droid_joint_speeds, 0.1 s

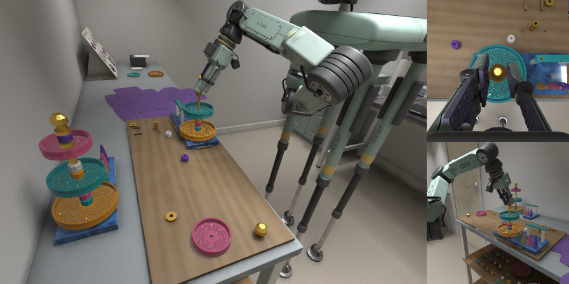R joints -60 115 50 130 75 95 100, 596 -84 215, 50 0 -86, 1 -100 0, 23. Torso joints 598. Base. Camera 836 596 450, -35 -77 -53, -93 37 7

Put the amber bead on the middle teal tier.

[0.12, -0.27, 0.20, 0.26, 0.30, 0.04, -0.19, 0.90, -0.004, 0.000, 0.000, 0.00]
